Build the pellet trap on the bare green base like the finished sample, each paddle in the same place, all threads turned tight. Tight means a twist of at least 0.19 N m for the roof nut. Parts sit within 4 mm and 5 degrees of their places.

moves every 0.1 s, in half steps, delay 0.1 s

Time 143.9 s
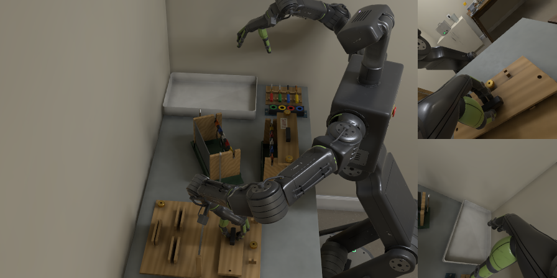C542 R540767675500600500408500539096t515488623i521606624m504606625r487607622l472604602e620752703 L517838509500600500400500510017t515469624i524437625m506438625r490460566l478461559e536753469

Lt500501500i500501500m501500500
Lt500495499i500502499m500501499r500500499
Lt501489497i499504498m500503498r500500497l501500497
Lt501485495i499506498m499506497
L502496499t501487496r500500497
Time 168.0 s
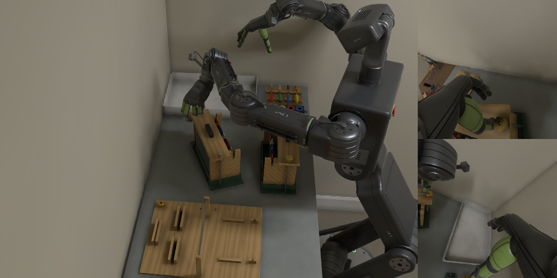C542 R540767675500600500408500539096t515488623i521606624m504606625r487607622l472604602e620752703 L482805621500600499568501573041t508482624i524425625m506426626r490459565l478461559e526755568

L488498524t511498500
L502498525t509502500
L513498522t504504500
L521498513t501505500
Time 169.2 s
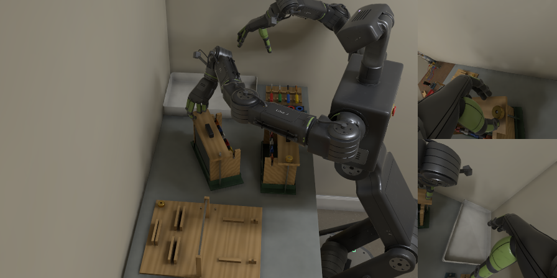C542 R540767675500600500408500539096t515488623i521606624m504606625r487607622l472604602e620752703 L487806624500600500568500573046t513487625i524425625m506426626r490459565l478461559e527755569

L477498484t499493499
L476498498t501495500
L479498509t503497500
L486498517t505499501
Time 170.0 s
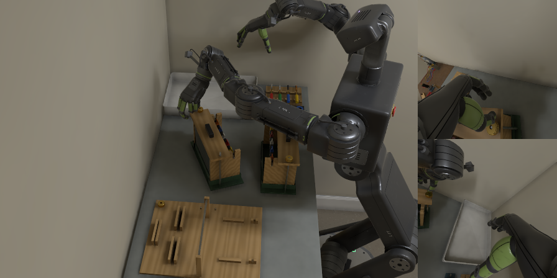C542 R540767675500600500408500539096t515488623i521606624m504606625r487607622l472604602e620752703 L480805626500600500568500573032t515473623i524425625m506426626r490459565l478461559e531754574

L529500509t501511502
L532500497t497512502
L527500490t495511501
L517500488t492507500
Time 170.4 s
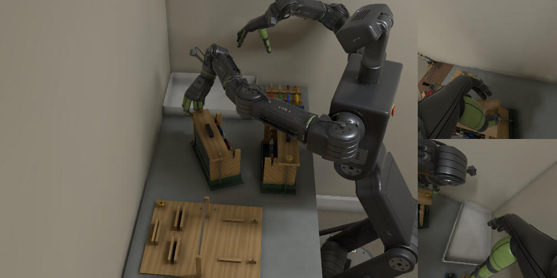C542 R540767676500600500408500539096t515488623i521606624m504606625r487607622l472604602e620752703 L484805628500600500568500573042t522482625i524425625m506426626r490459565l478461559e531755575

Lt492502499
L501498494t495499499
Lt496497499
L503498495t498495500
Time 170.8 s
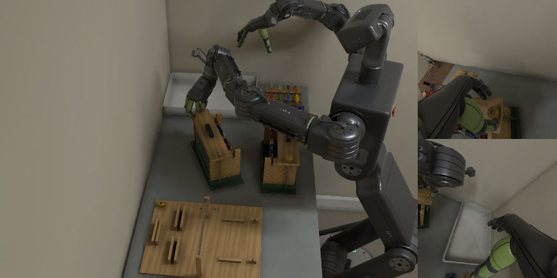C542 R540767675500600500408500539096t515488623i521606624m504606625r487607622l472604602e620752703 L486806627500600500568500573047t513487624i524425625m506426626r490459565l478461559e530755574

L506498485t499495500
L508498475t500494500
L503498472t501493500
L494498472t502493500
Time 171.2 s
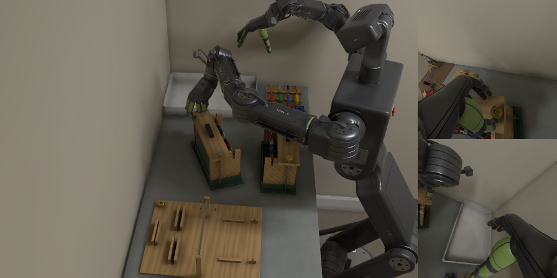C542 R540767676500600500408500539096t515488623i521606624m504606625r487607622l472604602e620752703 L487806625500600500568500573045t512485624i524425625m506426626r490459565l478461559e528756570

L485498478t503493500
L479498487t504494500
L476498496t504495499
L478498507t504498500
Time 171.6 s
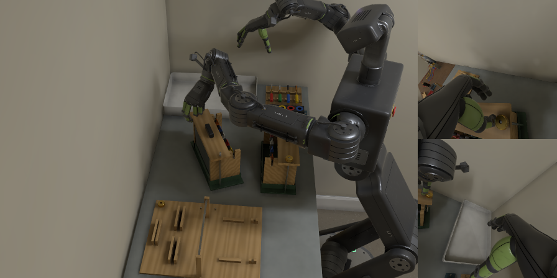C542 R540767675500600500408500539096t515488623i521606624m504606625r487607622l472604602e619752703 L483806621500600500568500573038t512479624i524425625m506426626r490459565l478461559e525756567

L482498516t506499500
L491496520t506502500
L505498524t504504500
L514498520t502506501
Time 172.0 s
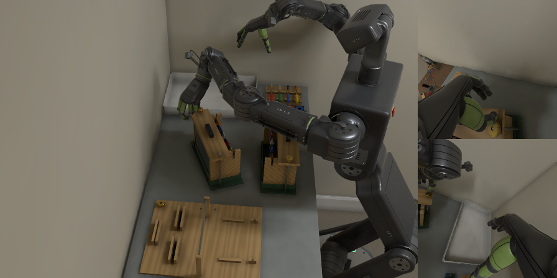C542 R540767675500600500408500539096t515488623i521606624m504606625r487607622l472604602e620752703 L479806625500600500568500573035t517475624i524425625m506426626r490459565l478461559e529755573

L521498513t500507501
L525498506t497508501
L530500497t495508501
L530500489t493508501e485500484
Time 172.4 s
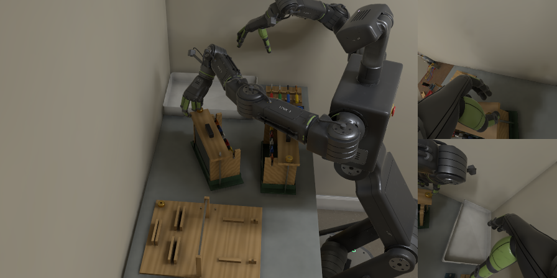C542 R540767676500600500408500539096t515488623i521606624m504606625r487607622l472604602e620752703 L483806628500600500568500573038t521478624i524425625m506426626r490459565l478461559e532755576

L522500478t491505500e481498477
L513498472t490501500
L504498468t494497500
L494496472t496495500
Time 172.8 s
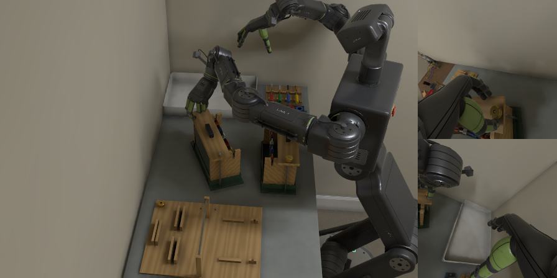C542 R540767675500600500408500539096t515488623i521606624m504606625r487607622l472604602e620752703 L487806625500600500568500573047t513488625i524425625m506426626r490459565l478461559e528755571

L487500478t499494500
L481500487t501494499
L478498497t503495499
L478498507t505496499
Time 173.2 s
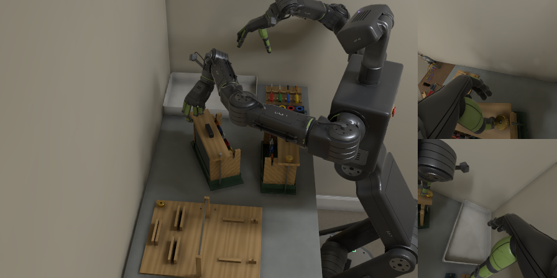C542 R540767675500600500408500539096t515488623i521606624m504606625r487607622l472604602e619752703 L483806621500600500568500573041t509481624i524425625m506426626r490459565l478461559e525755567

L482498514t507498500
L493498521t508501501
L505498524t508504501
L513500524t506506502
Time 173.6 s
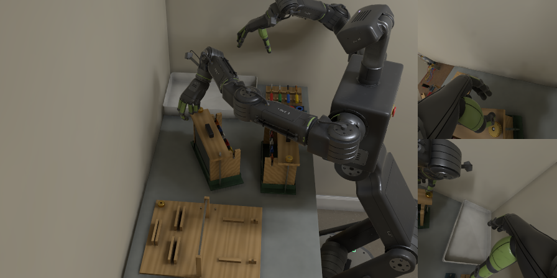C542 R540767675500600500408500539096t515488623i521606624m504606625r487607622l472604602e620752703 L480806624500600500568500573034t514474623i524425625m506426626r490459565l478461559e529755572

L522500518t504508502
L529500509t501510502
L532500497t497510501
L528500488t494508500
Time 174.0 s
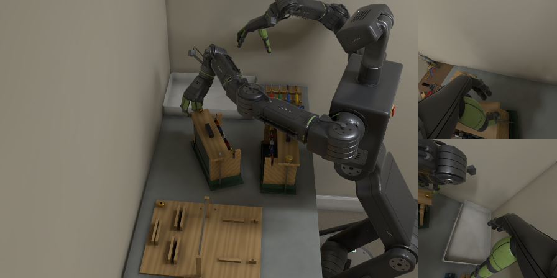C542 R540767676500600500408500539096t515488623i521606624m504606625r487607622l472604602e620752703 L483806628500600500568500573039t522480625i524425625m506426626r490459565l478461559e532755576

L520498478t493504500
L513498472t492501500
L503498470t494497499
L494498472t496494499
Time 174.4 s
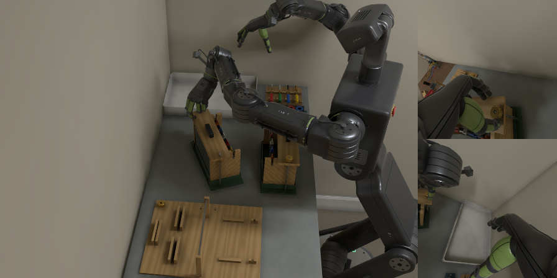C542 R540767675500600500408500539096t515488623i521606624m504606625r487607622l472604602e619752703 L487806625500600500568500573049t515489625i524425625m506426626r490459565l478461559e528756570

L485498478t498492499
L479498485t501492500
L478498497t503492500
L478498507t505493500
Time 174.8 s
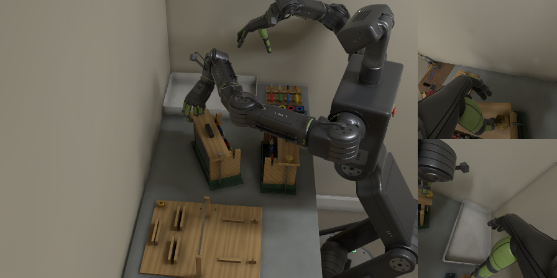C542 R540767675500600500408500539096t515488623i521606624m504606625r487607622l472604602e619752703 L483806621500600500568500573042t510482624i524425625m506426626r490459565l478461559e525756567

L484498517t506497500
L491498520t508500501
L505498524t506504501
L513498522t504506501
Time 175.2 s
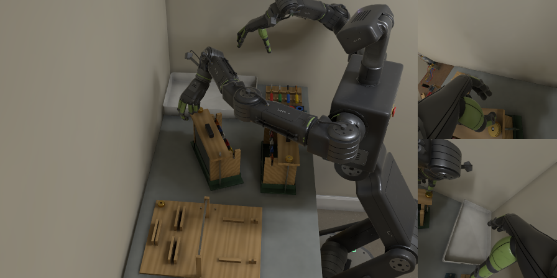C542 R540767675500600500408500539096t515488623i521606624m504606625r487607622l472604602e620752703 L479806624500600500568500573034t515474624i524425625m506426626r490459565l478461559e529755572

L523498516t502508501
L529500509t500510501
L531500499t497511501
L530500489t494510501e485498486
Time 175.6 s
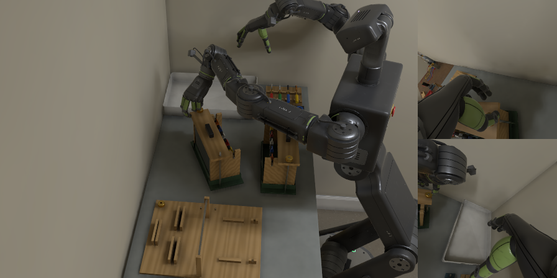C542 R540767676500600500408500539096t515488623i521606624m504606625r487607622l472604602e620752703 L483806628500600500568500573037t522478624i524425625m506426626r490459565l478461559e532755576

L522498478t491507500
L513498472t491502500
L505500470t493497499
L496498472t496495499
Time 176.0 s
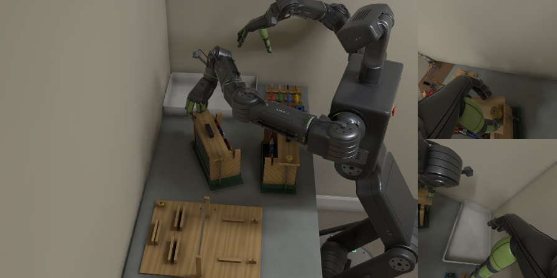C542 R540767675500600500408500539096t515488623i521606624m504606625r487607622l472604602e620752703 L487806625500600500568500573048t514489625i524425625m506426626r490459565l478461559e528755571

L487498478t499493500
L479498487t501494500
L478498497t503494500
L480498507t504495500
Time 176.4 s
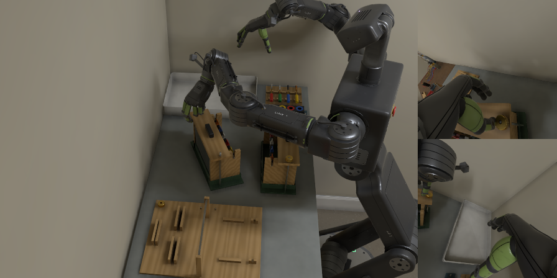C542 R540767675500600500408500539096t515488623i521606624m504606625r487607622l472604602e620752703 L483806621500600500568500573042t510482624i524425625m506426626r490459565l478461559e525755567

L484498515t506497500
L489498522t509499501
L502498525t509503501
L513498524t507505501
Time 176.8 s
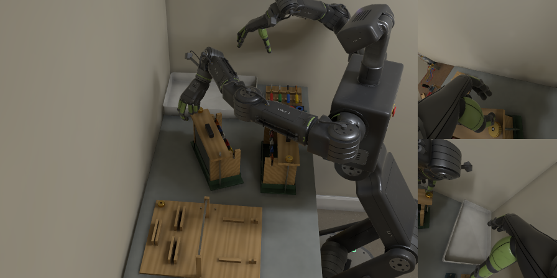C542 R540767675500600500408500539096t515488623i521606624m504606625r487607622l472604602e620752703 L479806624500600500568500573034t513474623i524425625m506426626r490459565l478461559e529755572

L523498516t505508501
L529498507t501509501
L532500497t498509501
L525500492t495508501
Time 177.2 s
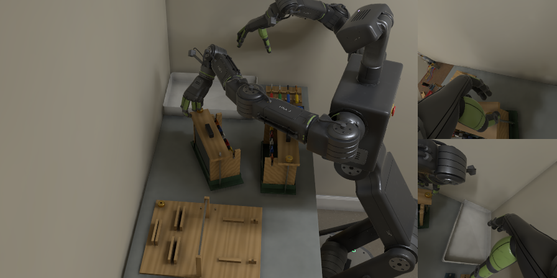C542 R540767676500600500408500539096t515488623i521606624m504606625r487607622l472604602e620752703 L483806628500600500568500573038t523478624i524425625m506426626r490459565l478461559e532755576

L517500490t492506501
Lt491502500
Lt493498499
Lt494496499
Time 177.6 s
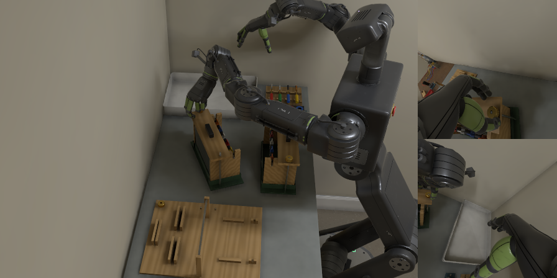C542 R540767675500600500408500539096t515488623i521606624m504606625r487607622l472604602e620752703 L486806627500600500568500573047t517487625i524425625m506426626r490459565l478461559e530755573

Lt496504499i500492500m500492500
hold
hold
Lt502500500
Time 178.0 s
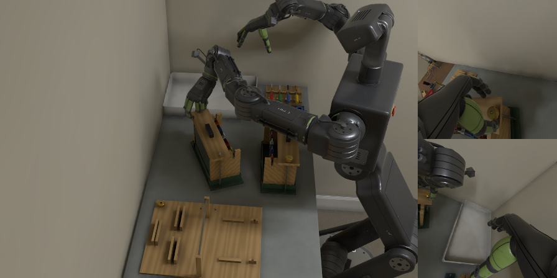C542 R540767675500600500408500539096t515488623i521606624m504606625r487607622l472604602e620752703 L485806627500600500568500573057t512490624i524418625m506419626r490459565l478461559e530756573

L503492497t503499500
L503476497t503498500
L498466489500504500500
L487468460500512500500
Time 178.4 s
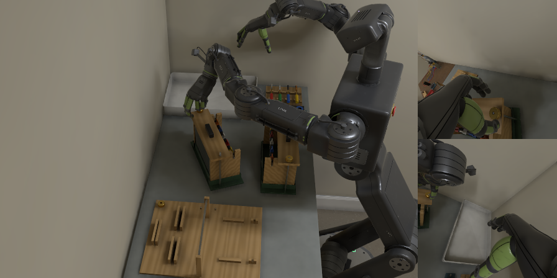C542 R540767675500600500408500539096t515488623i521606624m504606625r487607622l472604602e620752703 L485803627500600500568500573057t514490624i524418625m506418626r490459565l478461559e530755573

Re500502502 L476478430500522500500e443486412
L468488410500528500500e440488389
L468498402500532500500e449496381
L468512402500532498500e459508379
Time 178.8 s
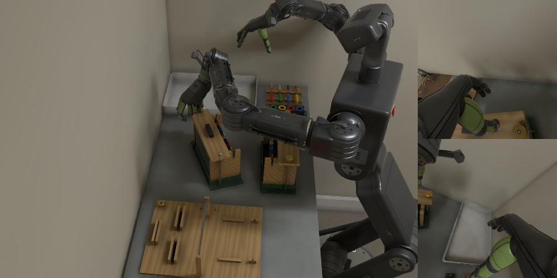C542 R540767675500600500408500539096t515488623i521606624m504606625r487607622l472604602e619752703 L480800612500600500580501560056t515489624i524417625m506418626r490459565l478461559e520751556

L467520406500532498500e472508384
L470532410500532500500e484510389
Re500498500 L470542412500530500500
L470546412500528500500
